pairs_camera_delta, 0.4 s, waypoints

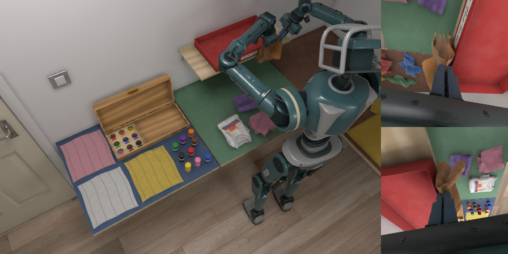R 475 -473 1668, -36 53 77, 50 81 -32, 2. L 393 -434 1643, 18 28 94, -49 -80 33, 3. Base. Camera 1570, 2 -54 -84

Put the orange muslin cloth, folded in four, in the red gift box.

R: position x=-60 y=-66 z=+85 rotation rx=+8.5 ry=-3.9 rz=+2.5 grip=-2 | L: position x=-60 y=-64 z=+85 rotation rx=+8.2 ry=-4.0 rz=+2.6 grip=+1 | base forward=+0 left=+0 turn_left=+0.0
